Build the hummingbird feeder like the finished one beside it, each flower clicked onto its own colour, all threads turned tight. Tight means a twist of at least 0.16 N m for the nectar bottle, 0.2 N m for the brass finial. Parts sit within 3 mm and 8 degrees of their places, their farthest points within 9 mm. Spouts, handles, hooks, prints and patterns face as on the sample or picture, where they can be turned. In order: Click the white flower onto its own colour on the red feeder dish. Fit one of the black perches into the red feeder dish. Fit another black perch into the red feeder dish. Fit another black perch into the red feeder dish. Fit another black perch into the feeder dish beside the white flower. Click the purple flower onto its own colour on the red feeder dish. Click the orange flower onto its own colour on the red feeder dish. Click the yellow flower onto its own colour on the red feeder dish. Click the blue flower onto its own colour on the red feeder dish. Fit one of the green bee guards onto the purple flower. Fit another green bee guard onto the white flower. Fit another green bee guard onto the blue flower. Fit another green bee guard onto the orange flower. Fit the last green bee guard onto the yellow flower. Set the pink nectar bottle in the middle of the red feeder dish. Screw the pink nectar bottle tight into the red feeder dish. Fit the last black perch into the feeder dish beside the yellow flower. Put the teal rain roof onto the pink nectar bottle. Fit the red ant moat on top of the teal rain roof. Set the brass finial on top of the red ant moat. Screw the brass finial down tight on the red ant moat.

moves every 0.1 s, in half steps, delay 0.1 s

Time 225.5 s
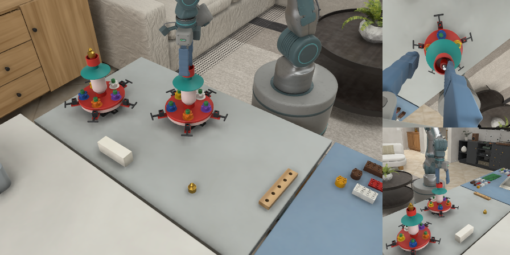C542 R493665513500600505514495599058e580570548

R503496497
R502472496
R504452489
R505470463497498503500
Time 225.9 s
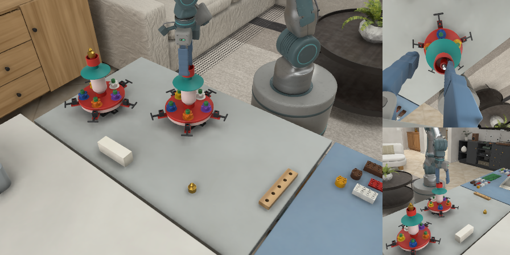C542 R493664513501600505514495599058e581570548

R507510435497496503500
R504550411497494500500
R505564394497494500480
R506568386496492501500
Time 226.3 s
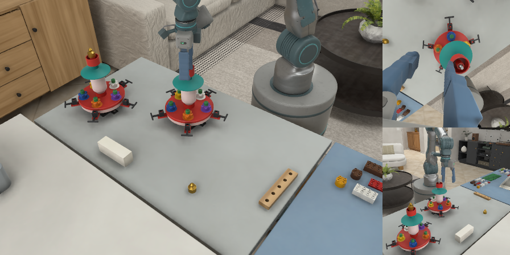C542 R494664500500600504511496599058e578571545

R507568384496492501500
R507570387496494501500
R506572386494494500500
R506572386494492500500
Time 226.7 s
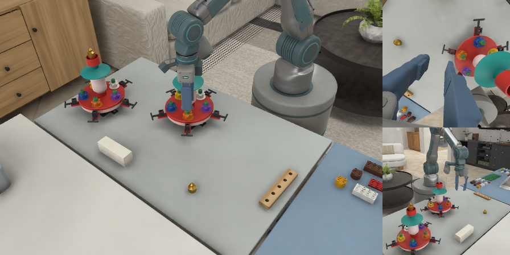C542 R495679475500600503507497600038e568576532

R506574386496492501500
R505574388496492501500
R505574388496494501500
R504574393496494501500
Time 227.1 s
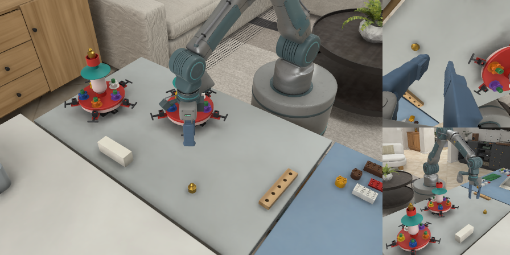C542 R496694451500600501501499600038e560585516

R505572400496494501500
R503558428496496501500
R503540458496498501500
R502518485
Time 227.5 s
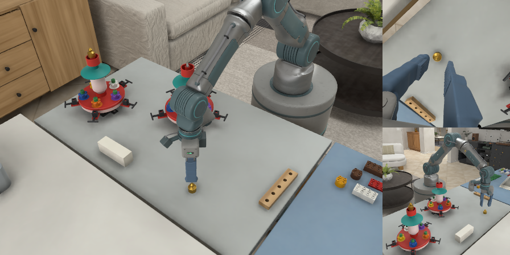C542 R497709430500600500497500600038e554597501

hold
R501500501
hold
hold
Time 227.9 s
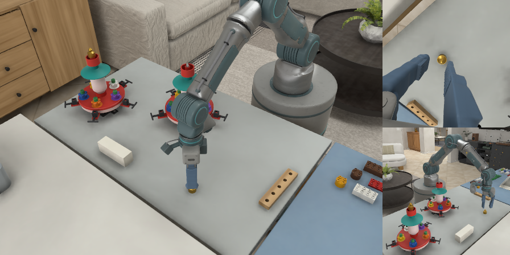C542 R497711428499600499497501600038e554599499

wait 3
R501510504
R501522504501498499500
R501534504
R503540503500500500500
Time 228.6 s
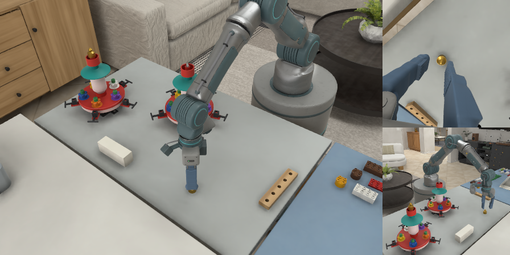C542 R497713428500600499496501600038e553600498

R503538503
R501534501
R501524499
R502512496500500500463
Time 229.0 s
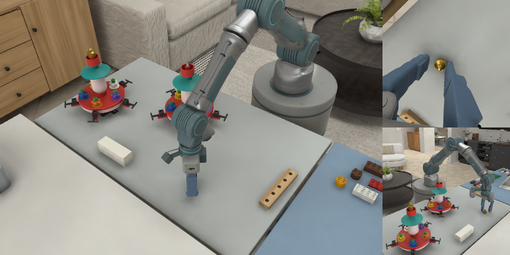C542 R497721428500600499497501600038e551603496

R501504499
hold
R503504503
hold
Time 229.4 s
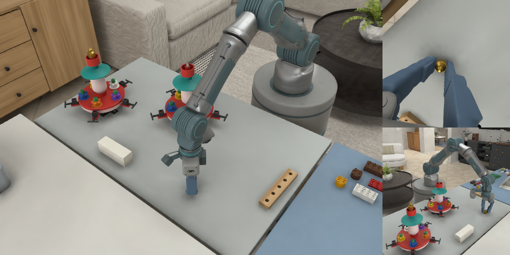C542 R497721427500600498496502600019e551603496

hold
R502512506
R502502511
R501486523
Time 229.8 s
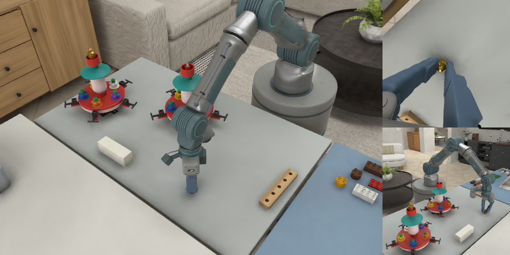C542 R497721427500600499496501600018e551604495

R501468537
R500452545
R501452550
R501454550
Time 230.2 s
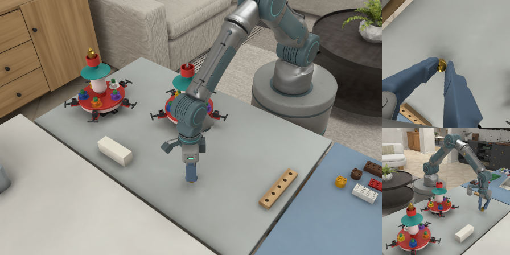C542 R496714435500600499497501600018e552598501

R501454550
R500454551
R500456551
R500456551
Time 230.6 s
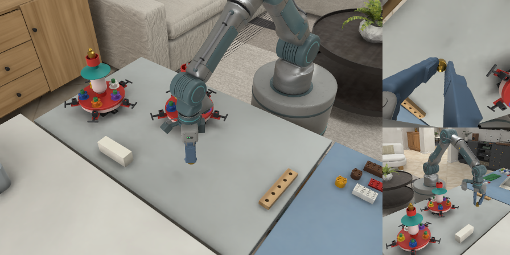C542 R496704445500600499496501600018e556590509

R501456550
R501456550
R500458551
R500458551
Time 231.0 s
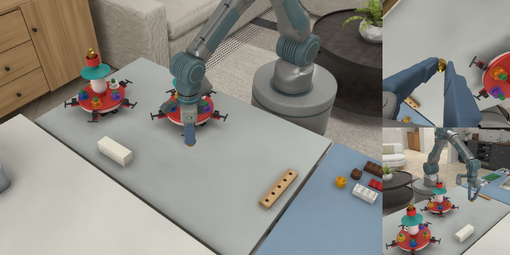C542 R496695456500600499496501600018e560584518

R501458552
R501458552501500501500
R501458552
R501458552
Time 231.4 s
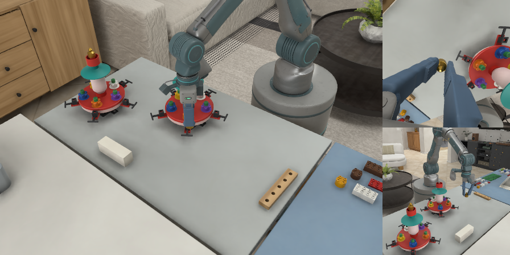C542 R495686467500600499496501600018e564579526

R500458554
R501460552
R501460552
R501458552
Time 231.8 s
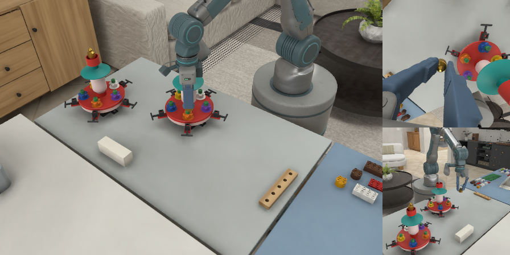C542 R494677477500600499496501600018e569575534

R501460555
R501462555
R501462555
R501462555
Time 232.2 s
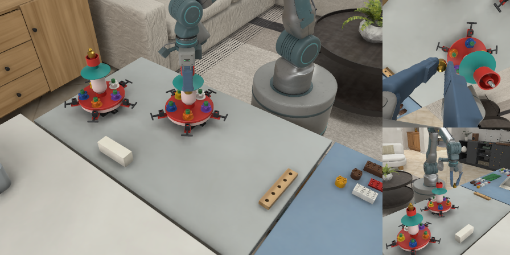C542 R494669489500600499496501600018e575572540

R499464557
R501466558
R501468558
R500470561
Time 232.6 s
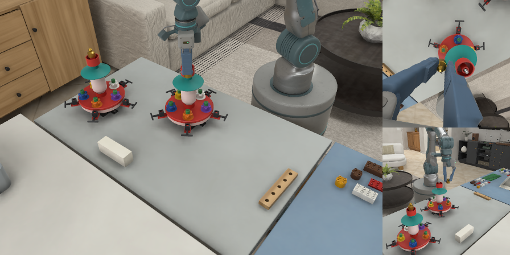C542 R493661501500600499496501600018e580570546

R499480562
R500490561
R502510544
R503524524
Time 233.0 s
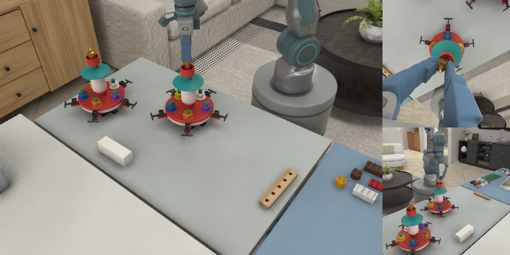C542 R493657513500600499496501600018e584569550

R502520511
hold
hold
R503502500500500500500
hold
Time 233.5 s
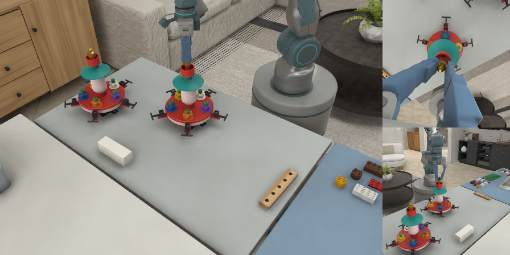C542 R492660514499600498496502600018e584569550

hold
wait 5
R504502502500500500513
hold
hold
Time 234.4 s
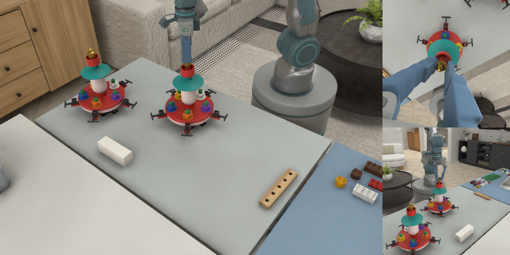C542 R493660514500600499496501600029e584569550

R503500500
R504500502
R502504506
R502506511
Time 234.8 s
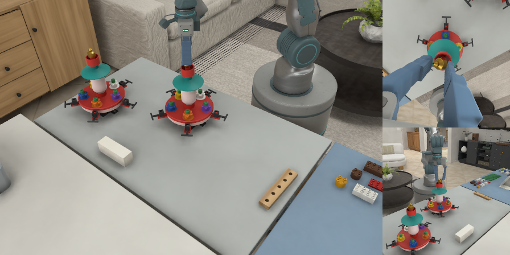C542 R493660514500600499496501600031e584569550

R501506510501500499500
hold
hold
hold
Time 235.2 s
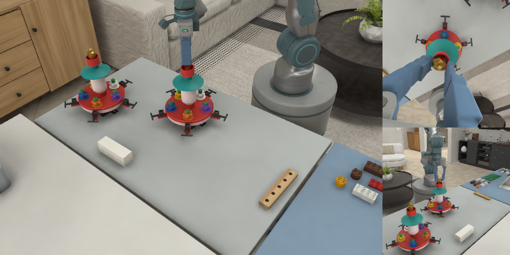C542 R492661515500600499496501600031e583569550

R504500502
hold
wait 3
R503500503500500500513
hold
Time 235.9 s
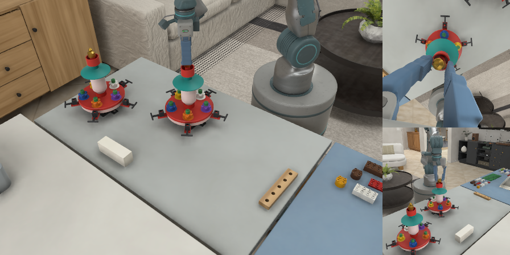C542 R492661515500600499496501600031e583569550

hold
hold
hold
R503494503
R501490504504500499500
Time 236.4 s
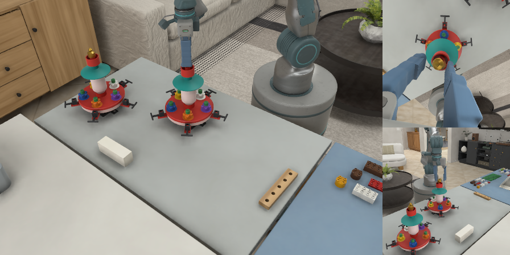C542 R492661515500600499496501600044e583569550

R500490503515500490500
R497490497530500479500
R495488494544500469500
R495486491547500466500
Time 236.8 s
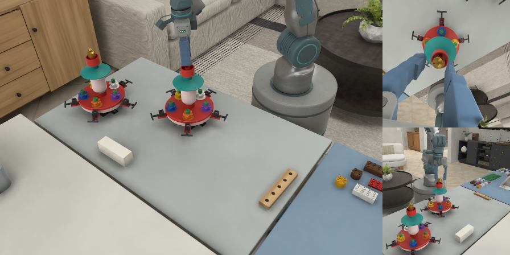C542 R492658515508599511496490599044e577571547

R498488494541500471500
R501492499527500482500
R504496502512500492500
hold
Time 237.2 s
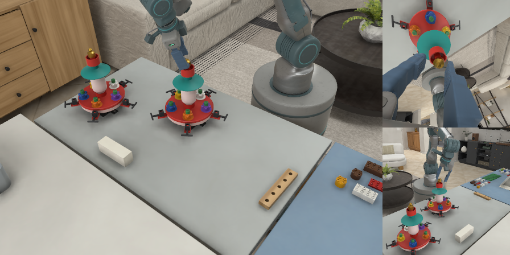C542 R490656514526589538491463592044e561578536

hold
hold
R503506500503500500488
R506510500504498502500
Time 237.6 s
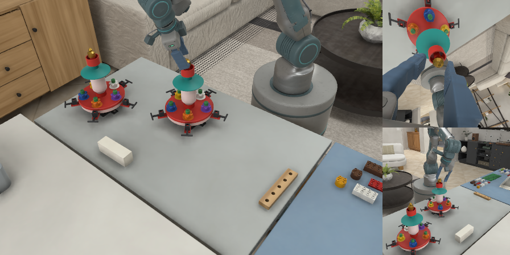C542 R490655514527588539491462592044e560578536

R507516502
R511518506
R508518509
R508516509
